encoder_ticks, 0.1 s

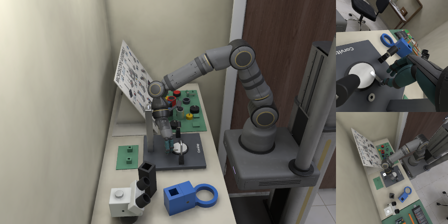R joints 8 19 9 101 37 70 -113, 435 102 876, 0 1 -100, -13 99 1, 15, tips 13 26 105, 20 53 106, 5 53 105. Torso joints 428. Base. Camera 468 915 1597, -4 -82 -57, -100 6 -2
2141,2264,2149,3195,2471,2848,764,15,13,26,105,20,53,106,5,53,105,428,0,0,2048

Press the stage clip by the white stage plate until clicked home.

2141,2276,2150,3200,2473,2836,756,17,13,23,105,20,53,106,5,53,105,428,0,0,2048
